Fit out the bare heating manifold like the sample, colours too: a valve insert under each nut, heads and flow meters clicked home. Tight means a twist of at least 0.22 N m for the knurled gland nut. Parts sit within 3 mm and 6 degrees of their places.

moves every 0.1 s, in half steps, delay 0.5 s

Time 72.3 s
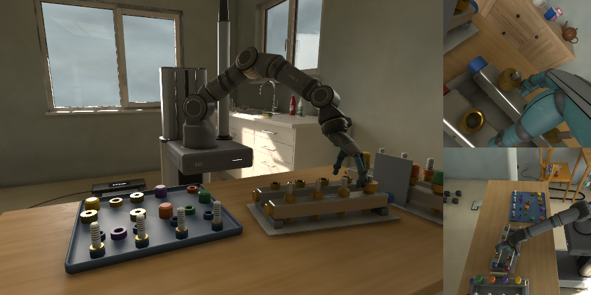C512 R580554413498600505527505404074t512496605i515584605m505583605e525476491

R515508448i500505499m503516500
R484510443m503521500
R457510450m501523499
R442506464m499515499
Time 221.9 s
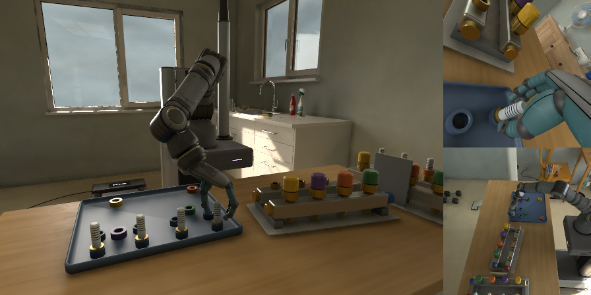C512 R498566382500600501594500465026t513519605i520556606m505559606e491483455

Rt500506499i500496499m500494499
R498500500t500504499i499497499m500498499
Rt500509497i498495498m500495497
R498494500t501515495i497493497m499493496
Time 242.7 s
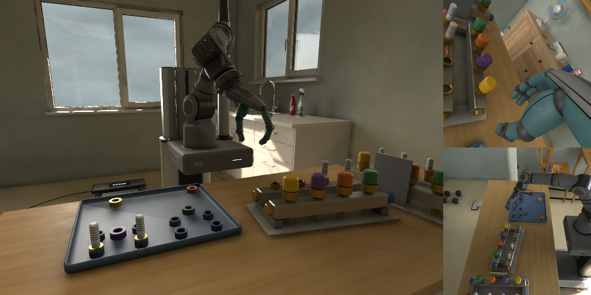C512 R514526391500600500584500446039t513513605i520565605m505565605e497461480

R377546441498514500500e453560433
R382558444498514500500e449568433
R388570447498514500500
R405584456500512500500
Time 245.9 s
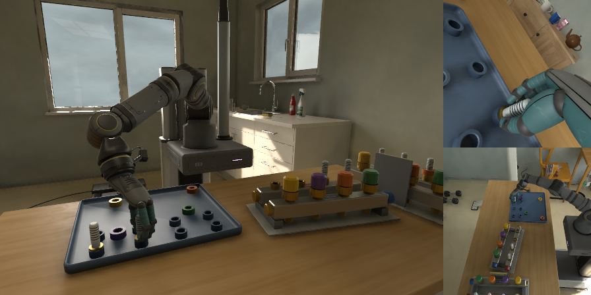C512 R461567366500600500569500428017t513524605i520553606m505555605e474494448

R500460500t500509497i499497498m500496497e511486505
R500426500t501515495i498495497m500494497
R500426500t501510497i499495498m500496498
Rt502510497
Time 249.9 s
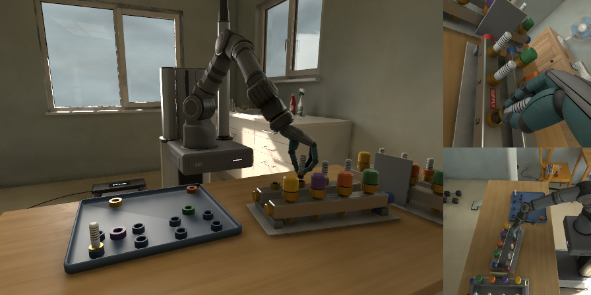C512 R551549413500600500591500459006t513529604i521546605m505549605e506462486

R496510502
R496516504
R498520502
R498520500
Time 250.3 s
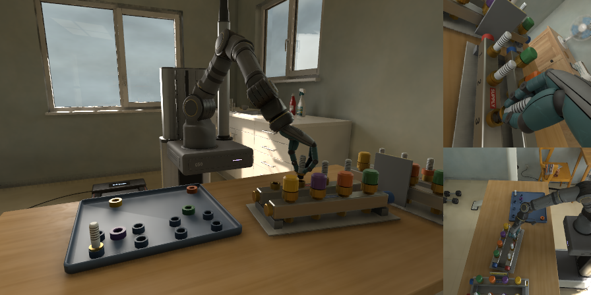C512 R551549413500600500591500459006t513529604i521546605m505550605e506462486

R498518498
R498522500
R498524500
R498526500
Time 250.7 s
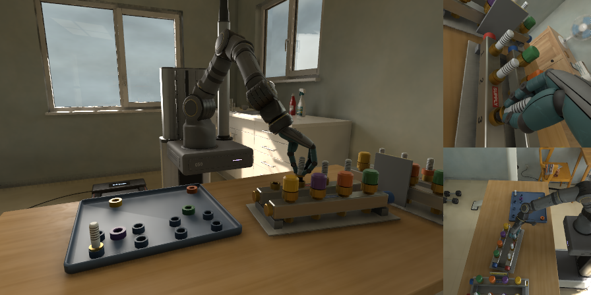C512 R551550414500600500591500459006t513529604i521546605m505550605e506462485

R496532500
R496532500
hold
hold
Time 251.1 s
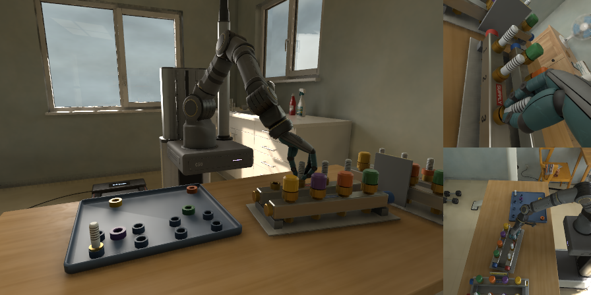C512 R551553414500600500591499459006t513529604i521546605m505549605e507463484

hold
R496518500
R494504501
R496498500
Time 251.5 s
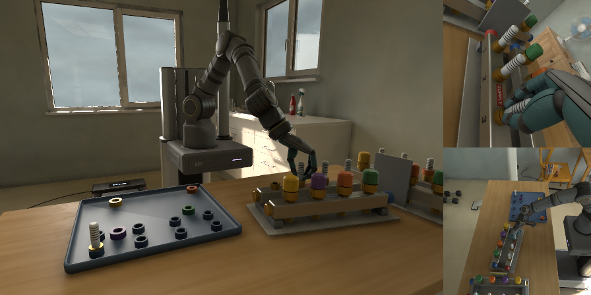C512 R551554414502600499591498459006t512528604i520545605m505549604e507464483

R496494500
hold
hold
hold
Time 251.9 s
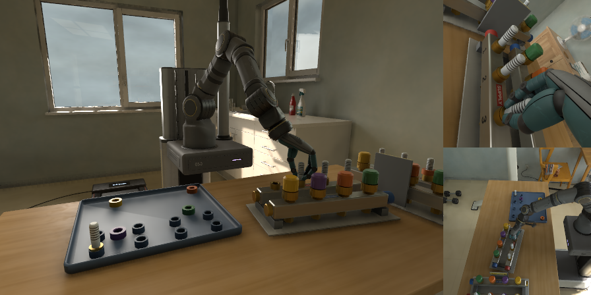C512 R551554414502600499591498459006t512528604i520545605m505549604e507464483

Rt501510497i498494498m500495498
R498488500t500503499i499498499m500498499
R498464500t500499500i500501500m500501500
R496434498t500499500i500501500m500501500
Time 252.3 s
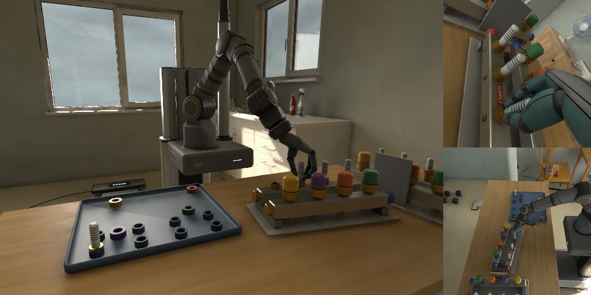C512 R551554414500600500591500459006t513529604i521546605m505550605e507463484

R489404495500504500500t500498500i500502500m500501500
R477394488500508500500t500498500i500502500m500502500
R445408472500516500500t500494500i500507499m500505499
R413434457500524500500t500489500i500513500m500511500e471482513
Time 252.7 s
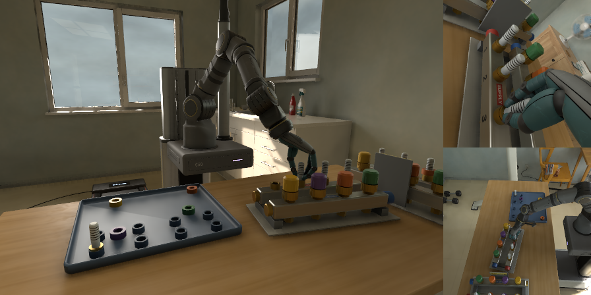C512 R551552414500600500591500459008t513528604i521547605m505551605e506463484

R387462443500530500500t500488500i500515500m500512500
R379478438500534500500i499511500
R374488435500536500500i499505500
R372492435500536500500
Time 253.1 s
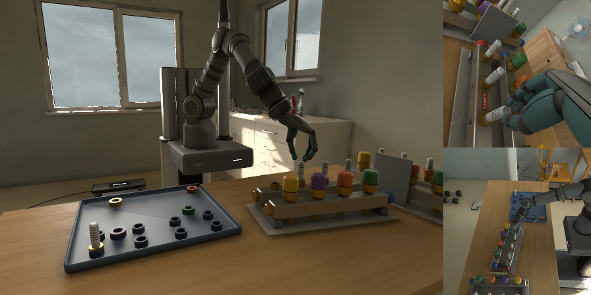C512 R549539413500600500590500457012t512526604i521550606m505553605e503459488

R373496435500534500500
R373500435500534500500
R373502435500534502500e498518458
R373506435500534502500e499524452
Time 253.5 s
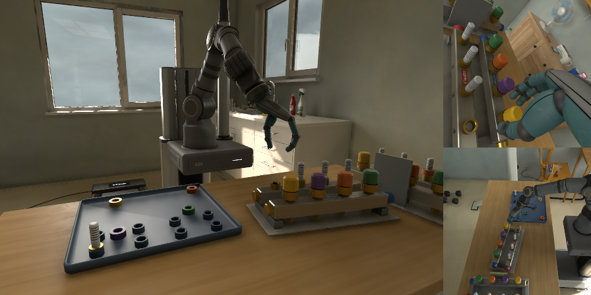C512 R532532404500600500582500443037t512515604i520564605m505565605e498457489

R374508435500534502500e499528448
R374510435500534500500e492530443
R374512435500536500500e486534439
R374516435500536500500e481538438
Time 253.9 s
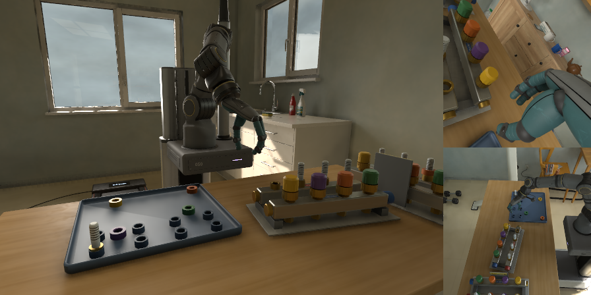C512 R509531392500600500567500426039t512514604i520565605m505565605e495459483

R375520437498536500500e475544436
R375524437498534500500e471548435
R375528437498534500500
R377532437500534500500
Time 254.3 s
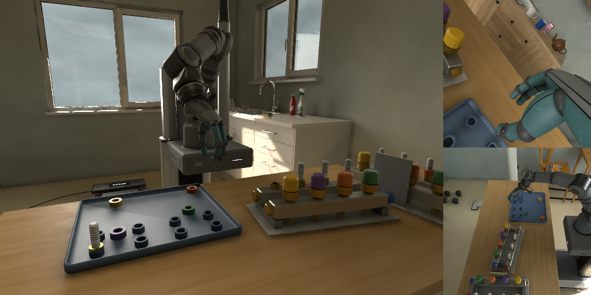C512 R489533382500600500552500415039t512514604i520565605m505565605e495463474

R381542438500534500500
R385550442500534500500
R396562449498534500500
R411570455498532500500
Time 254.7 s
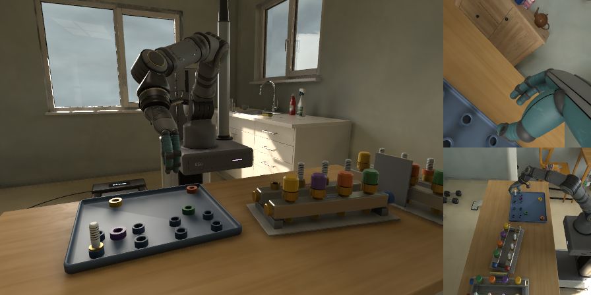C512 R472536373500600500537500407039t512514604i520565605m505565605e492469466

R438568468498526500500
R464560480498520502500
R483540492
hold
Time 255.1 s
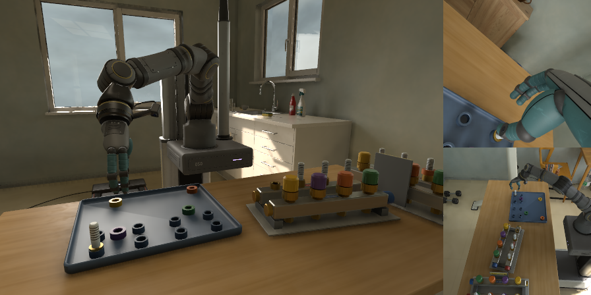C512 R450544362500600501516501401039t512514604i520565605m505565605e482482453

R498508500500502500500
hold
hold
hold
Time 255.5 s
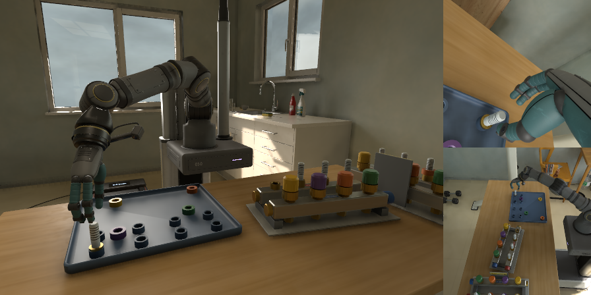C512 R442553358500600500504500400039t512514604i520565605m505565605e477489450

R502528500t500505500i500495500m500495500e503516494
R504558500e501526490
R502572500t500505500i500495500m500495500e501532490
R502564500t500504500i500494500m500495500
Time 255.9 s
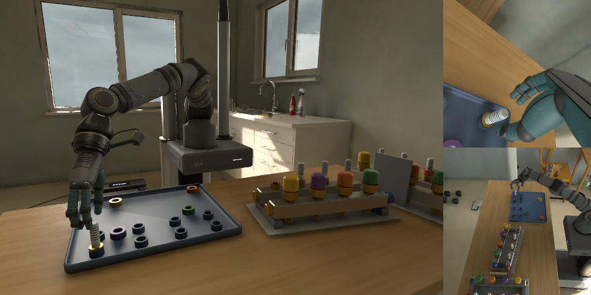C512 R442555358500600500503500400039t512514604i520565605m505565605e477490449

R500540500t500504500i500494500m500495500
R500522502t500504500i500494500m500495500
Rt500504500i500494500m500495500
Rt500504500i500494500m500495500
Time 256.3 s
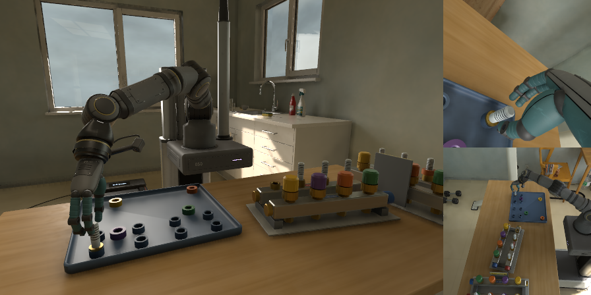C512 R442560358500600500503500400031t512517604i520561605m505561605e478492449

Rt500504500i500494500m500495500
Rt500504500i500494500m500495500
Rt500505500i500494500m500495500
R500492500t500505500i500498500m500495500
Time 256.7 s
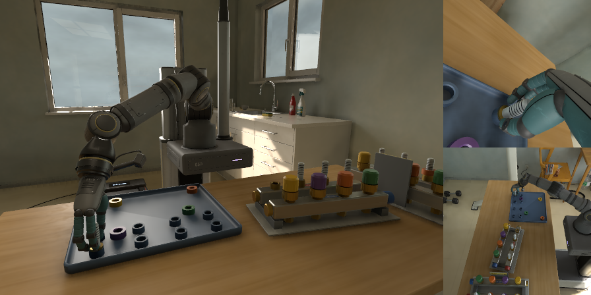C512 R442567358500600500503500400020t513522604i520554606m505555605e477495447

R500458500t500500499m500495500
R500426500t500504499i499495498m500499499
R500426500t501509497i498492497m500497497
Rt501514496i498492497m500496497
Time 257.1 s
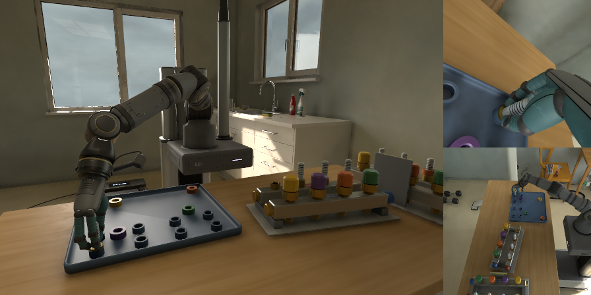C512 R442567358500600500503500400011t513525605i520549606m505550605e477495447

hold
hold
hold
Rt502512497
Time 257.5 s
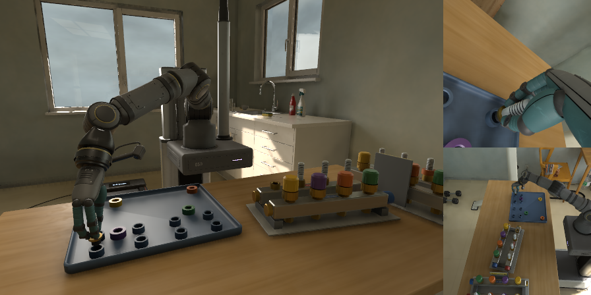C512 R442560358500600500503500400009t512525605i520547606m505547606e478493448

hold
hold
R502498500
hold
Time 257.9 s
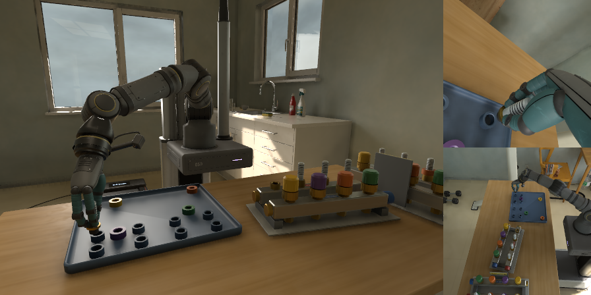C512 R442557358500600500503500400007t512527604i520546606m505547605e478491449

hold
R515472506
R530442513500498500500
R557414522
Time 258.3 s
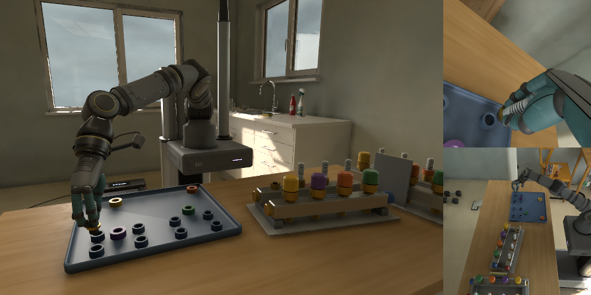C512 R442557358500600500503500400007t512527605i520546606m505547605e478491449

R576402530e561434544
R597404538500498500500t503512496e572432553
R609412543500496500500t503514496i499492498m500494498e575434563
R617426546t504515495i498491497m500494497e574440569
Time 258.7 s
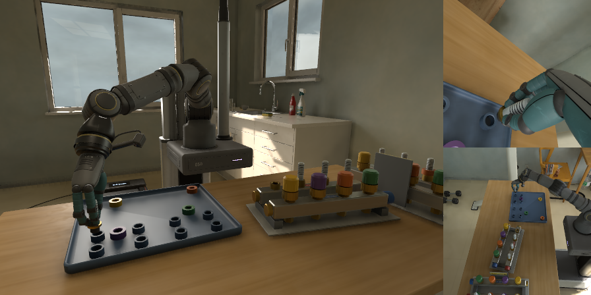C512 R443555358500600500503500400007t512527605i520546606m505547605e478490449

R622438548502496500500t503516495m499493497
R624454547
R617472546
R595496538502498500500m500494497
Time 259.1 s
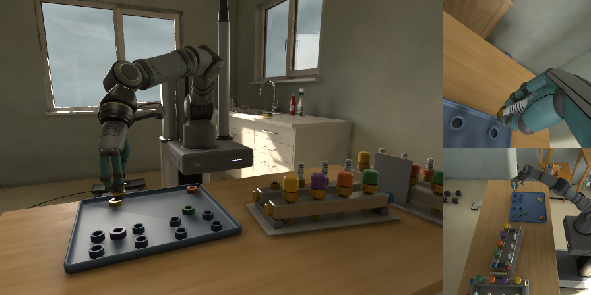C512 R455540363500600499504499400007t512527605i520546606m505547605e487480455

R565514527
R536518514
hold
hold
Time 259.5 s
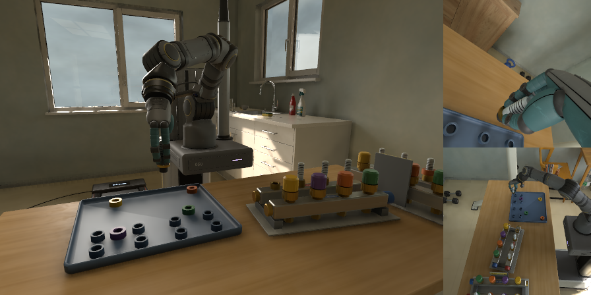C512 R477530371500600500506500400006t512528605i520546606m504547605e500469470

hold
hold
B499500500
B490500500
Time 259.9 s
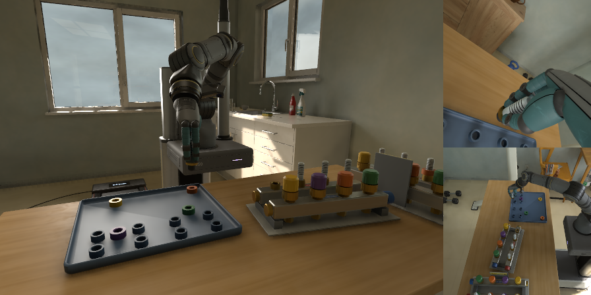C512 R486532375500600500507500400007t512528605i520546606m505547605e504468474

B475500500
B460500500
B454500501
B459500501
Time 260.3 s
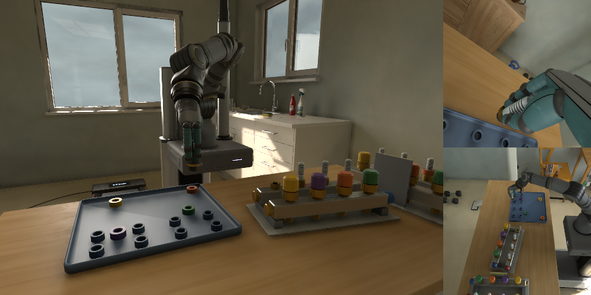C512 R486532375500600500507500400007t512528605i520546606m505547605e504468474

B473500501
R501502494500500500500
hold
hold
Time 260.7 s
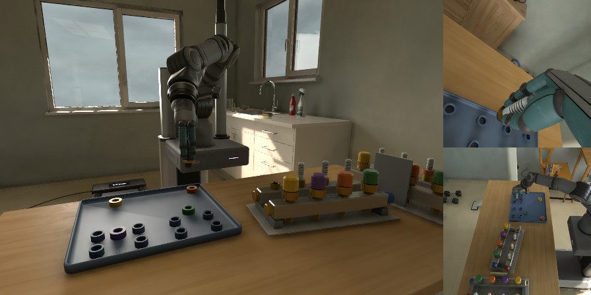C512 R480532388500600500507500400007t512528605i520546606m505547605e498468486

hold
hold
hold
hold
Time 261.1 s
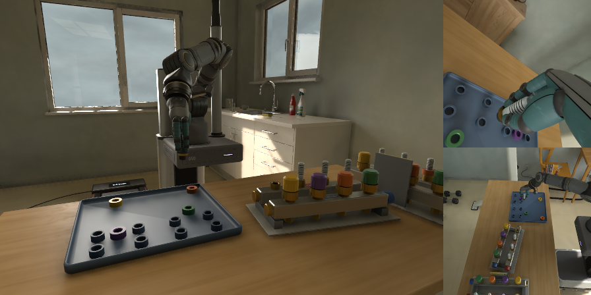C512 R478531394500600500507500400007t512528605i520546606m505547605e496468493

R525492506500492500500
R554486515500484500500
R587484523500472500500
R606488529500464500500
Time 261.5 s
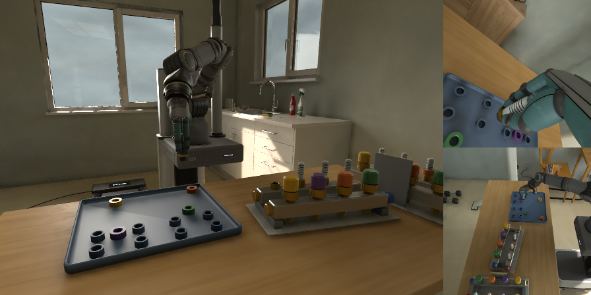C512 R478532394500600500507500400007t512528605i520546606m505547605e496468493

R614492531500458500500
R612498531500454500500e506490523
R610504529500454500500
R606510529500454500500
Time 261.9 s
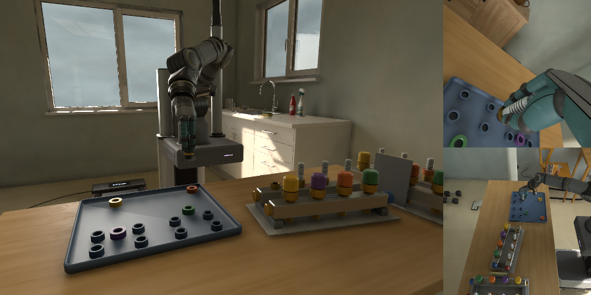C512 R485530395500600500514500401007t512528605i520546606m505547605e496466495

R605516527502454498500
R603522528502454498500
R601534528500454498500
R599546526500454500500
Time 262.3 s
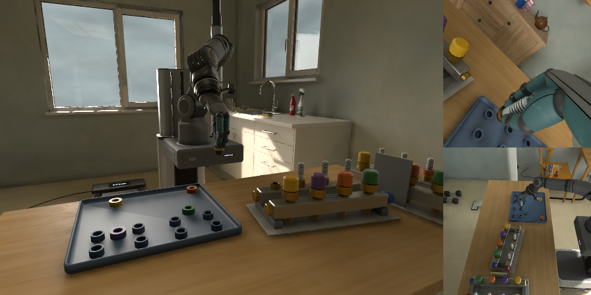C512 R501529400500600500534500406007t512528605i520546606m505547605e497464499

R587562523500456500500e520526480
R572574519500460500500
R548572513500470498500
R527562507500478498500
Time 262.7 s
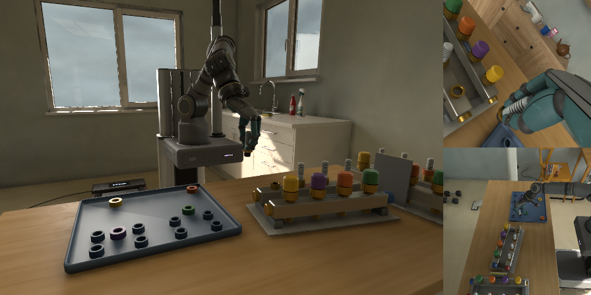C512 R518532404500600500557500418007t512528605i520546606m505547605e498465500

R510538503
R502520502
hold
hold
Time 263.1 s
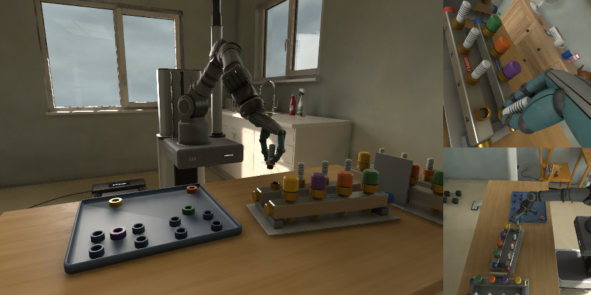C512 R533544408499600500576500435007t512528605i520546606m505547605e501469496

hold
hold
hold
R498498498
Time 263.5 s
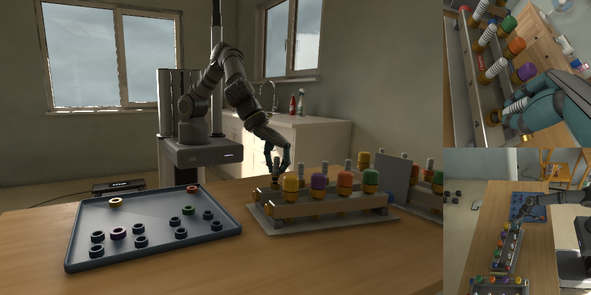C512 R534549409500600500580500439007t512528605i520546606m505547605e501471494

hold
hold
R498504498501500494500
R498510498503500488500
